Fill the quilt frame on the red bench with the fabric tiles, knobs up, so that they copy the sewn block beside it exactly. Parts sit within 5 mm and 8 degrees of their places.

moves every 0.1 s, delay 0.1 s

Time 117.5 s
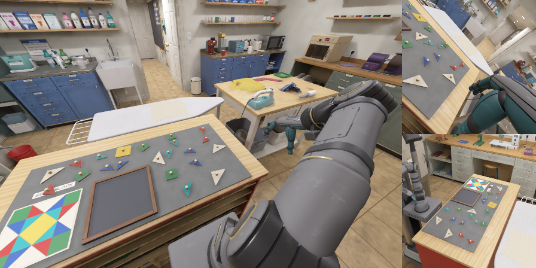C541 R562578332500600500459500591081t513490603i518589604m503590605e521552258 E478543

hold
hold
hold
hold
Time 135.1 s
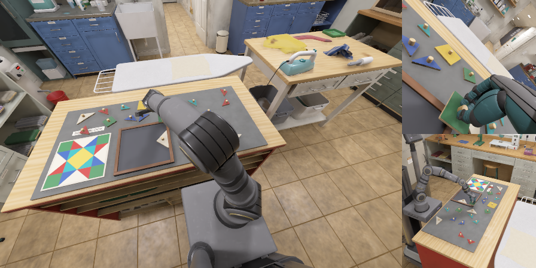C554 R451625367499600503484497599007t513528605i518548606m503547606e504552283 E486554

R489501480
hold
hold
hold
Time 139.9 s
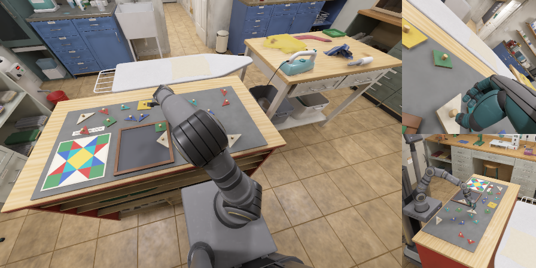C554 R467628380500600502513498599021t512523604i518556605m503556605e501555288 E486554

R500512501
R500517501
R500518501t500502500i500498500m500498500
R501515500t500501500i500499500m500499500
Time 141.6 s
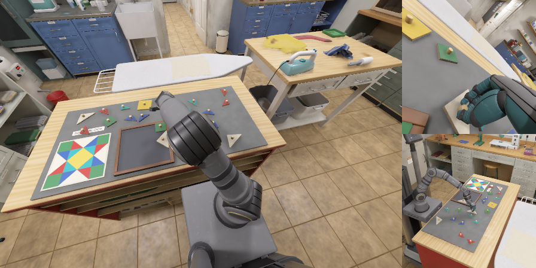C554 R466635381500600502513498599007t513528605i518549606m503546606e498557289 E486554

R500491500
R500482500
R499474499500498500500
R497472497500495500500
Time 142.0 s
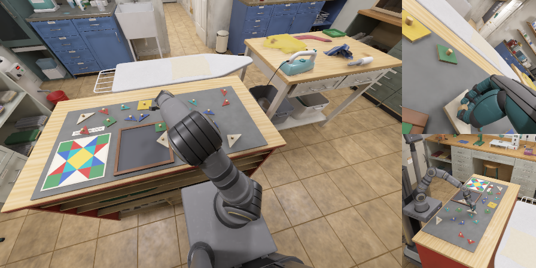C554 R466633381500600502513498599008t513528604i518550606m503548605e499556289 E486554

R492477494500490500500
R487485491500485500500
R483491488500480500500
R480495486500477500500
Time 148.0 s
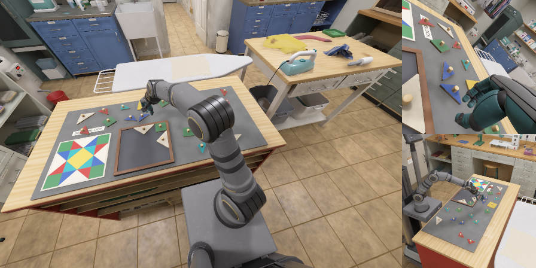C554 R434626377495600499425497567021t513522604i518557606m503556605e506559304 E486554

R512501541501527499500
R513501541501527499500
R513502541501527499500
R513502540501527499500
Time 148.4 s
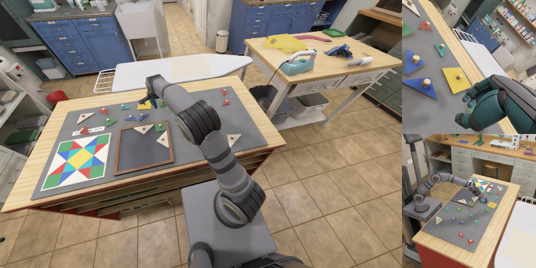C554 R438627390497600501448498585021t513522604i518557606m503556605e499564305 E486554

R512503538501526499500
R511503535500524499500
R509503529500519499500
R507502523500515499500
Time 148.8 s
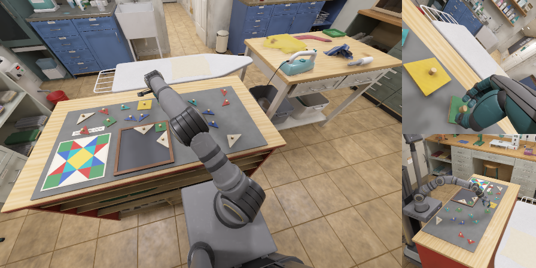C554 R441627402499600502474498596021t513522604i518557606m503556605e493574310 E486554

R505501514
R503501507501505500500
hold
R501499501
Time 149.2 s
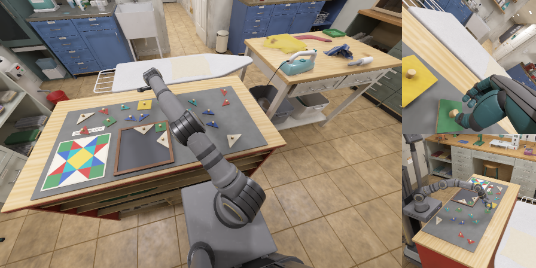C554 R443628408500600502486498599021t513522604i518557606m503556605e491581314 E486554

hold
hold
R501505500
R500512500
R500517500
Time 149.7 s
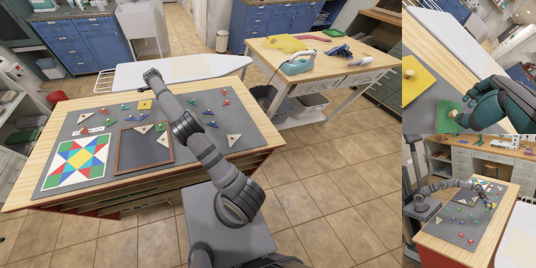C554 R443628408500600503487497599021t513522604i518557606m503556605e491581314 E486554

R500519500t500502500i500497499m500498500
R501515500m501500500
R501511500i500498500m500499500
hold
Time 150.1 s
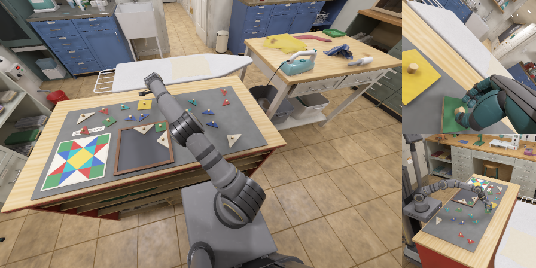C554 R443634408500600503487497599019t513524604i518555605m503555605e490582314 E486554

Rt500501500
Rt500501500i500499500
hold
Rt500504500i500495500m500496500
Ri500495500
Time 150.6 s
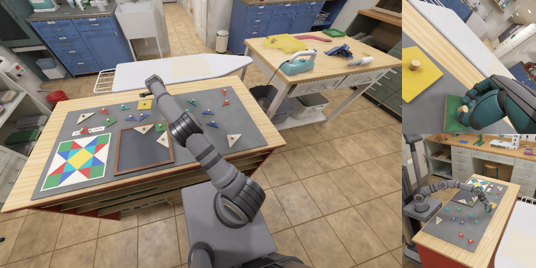C554 R443635408500600503487497599017t513525604i518554605m503555605e490583314 E486554

Rt500504500i500494500m500495500
Rt500504500i500494500m500495500
Rt500501500i500497500m500495500
Rt500499500i499500499m500495500
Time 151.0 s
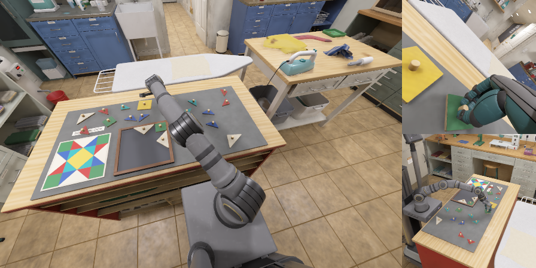C554 R443635408500600503487497599008t513528605i518548606m503550605e490582314 E486554

Rt500503499i499496499m501500500
R501498500m500501500
R501491500
R501482499i500498499m500500499
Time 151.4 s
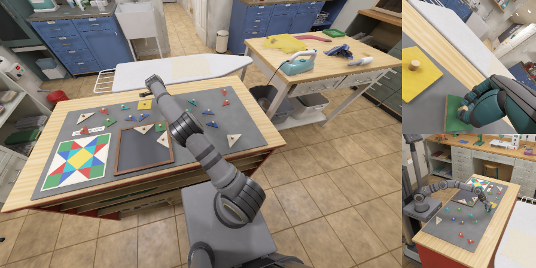C554 R443635408500600503487497599007t513528605i518547606m504548606e490582314 E486554

R500474494500498500500
R498472486500496500500
R494477474500492500500
R491484462500488500500
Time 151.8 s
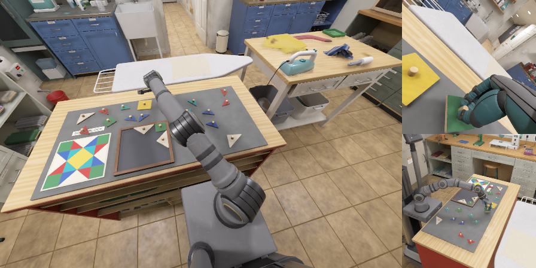C554 R442629406500600503485497599007t512528605i518547606m503549605e491580313 E486554

R488490449500484500500
R486494440499481500500
R484496434499479500500
R484497432499479500500
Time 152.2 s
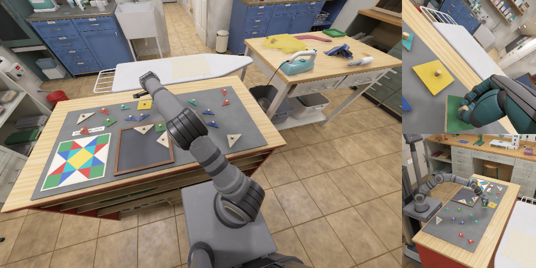C554 R439625393499600503471497596007t512528605i518547606m503549605e493567303 E486554

R484498432500479500500
R484499432500479500500
R484499432500479499500
R484500432499478499500
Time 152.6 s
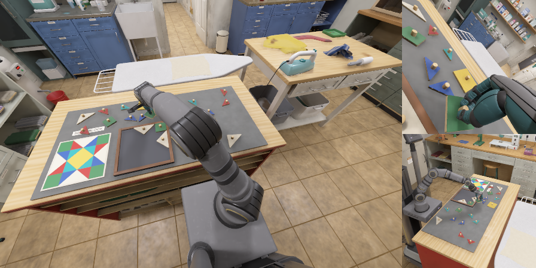C554 R434624372498600503450497587007t512528605i518547606m503549605e499557292 E486554

R484500432499478500500
R484501432499478500500
R484501432499479500500
R484501432500479500500
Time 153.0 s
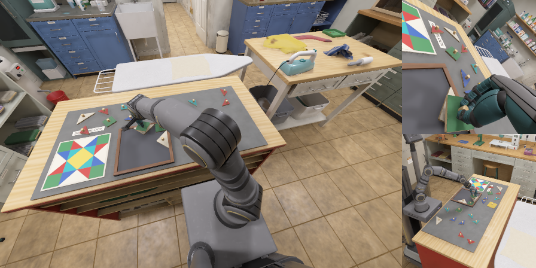C554 R429625351498600502431497573007t512528605i518547606m503549605e506551285 E486554

R484501432500479500500
R485501433500479500500
R485502436499480500500
R486502442499481500500
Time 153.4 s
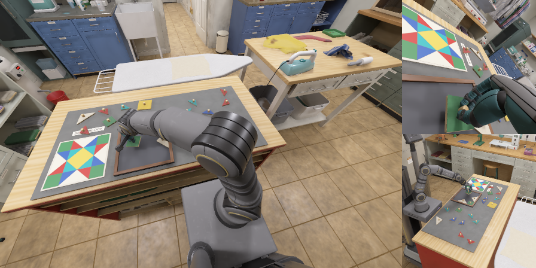C554 R424625329498600502417497555007t512528605i518547606m503549605e511548281 E486554

R489502452499485500500
R492501463499488500500
R495500477
R498500488500496500500
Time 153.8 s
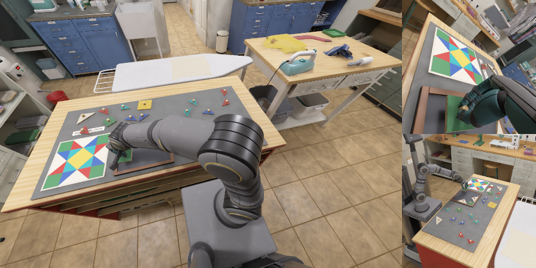C554 R420626313498600501408497540007t512528605i518547606m503549605e513547278 E486554

hold
hold
hold
hold
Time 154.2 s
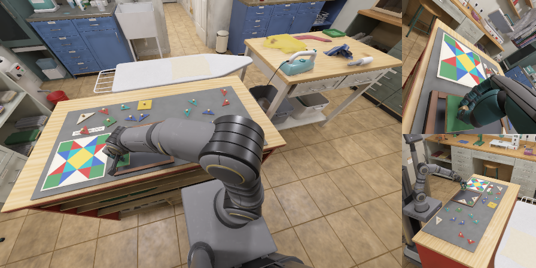C554 R420626309498600501407497536007t512528605i518547606m503549605e514547278 E486554

R501506501499501500500
R501512500
R501517500499501501500
R501517500
R500514499
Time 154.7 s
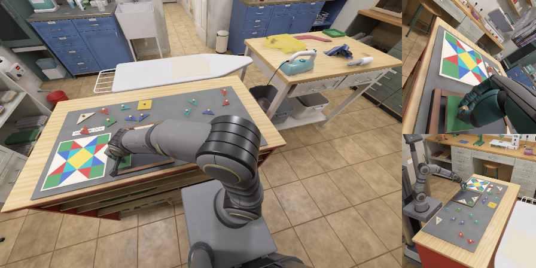C554 R420630309497600500407497537007t512528605i518547606m503549605e512548278 E486554

R499510497
R498505496
R499503497t501502500
Rt500501500i500499500
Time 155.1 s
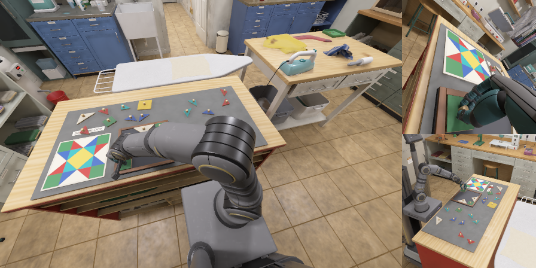C554 R419633308497600500407497537007t512528605i518547606m503549605e511548278 E486554

Rt500499500i500501500m500501500
R500500500t500499500i500502500m500502500
Rt500498500i500502500m500502500
Rt500497500i500503500m500503500
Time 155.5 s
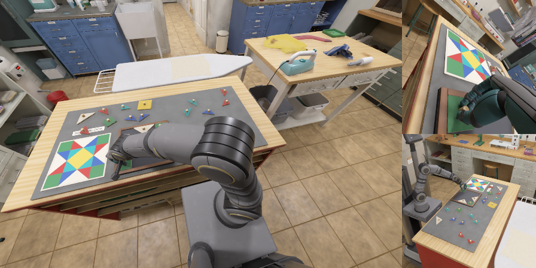C554 R419633308497600500407497537010t512527605i518548606m503550605e510548278 E486554

Rt500494500i500508500m500506500
R501499501t500497500m500505500
hold
hold
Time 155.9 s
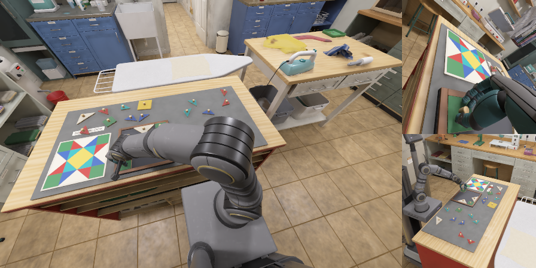C554 R419633308497600500407497537020t512522605i518555606m503556605e510548278 E486554

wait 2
R501493501
R501488501
R506484503
R514484505
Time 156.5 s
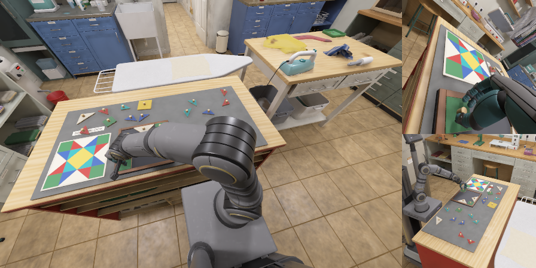C554 R419631308497600500407497537021t512523605i518556606m503556605e511548278 E486554

R527487508
R539491512
R552494515
R561496518
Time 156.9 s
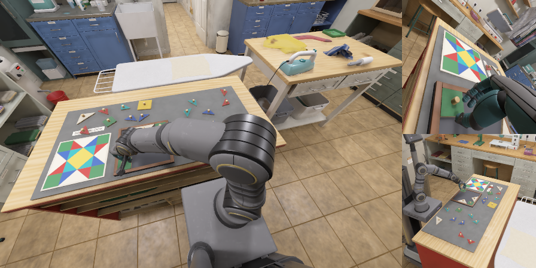C554 R427627310496600500407497537021t512523605i518556606m503556605e517546278 E486554

R567497520500500499500
R569497521e551498490
R570497521e553502491
R569498520
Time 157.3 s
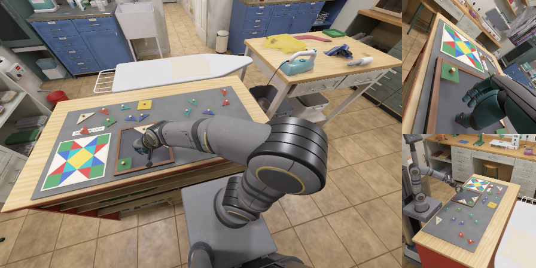C554 R447626317497600501407497537021t512523605i518556606m503556605e532544274 E486554

R570499520
R569499521500501499500
R568499524
R567500528
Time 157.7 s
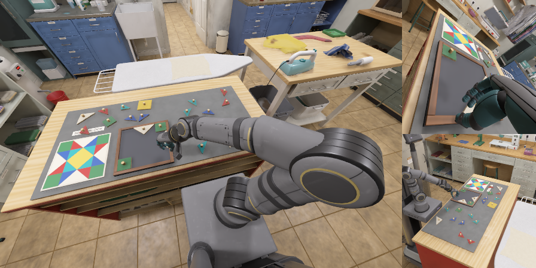C554 R468626323496600500407496538021t512523605i518556606m503556605e548546272 E486554

R567500529
R569501527
R571501522
R573502517
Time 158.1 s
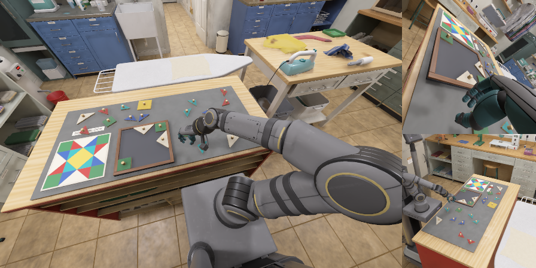C554 R488626331496600500407496538021t512523605i518556606m503556605e559550268 E486554

R573502514
R572502514e519515483
R571503517e516512489
R570503519500501498500e514510496
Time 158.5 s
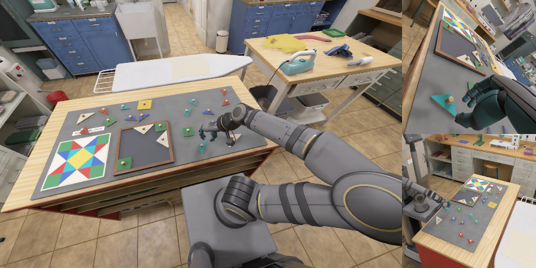C554 R510626336496600501407496538021t512523605i518556606m503556605e567556261 E486554

R567504519e511507500
R562503518
R552503515
R540502513
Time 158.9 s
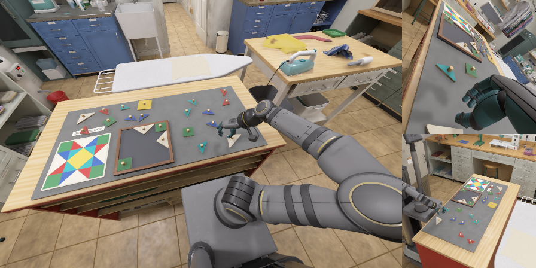C554 R530628341496600501408496538021t512523605i518556606m503556605e571559261 E486554

R525501508
R513501505
hold
R502500501
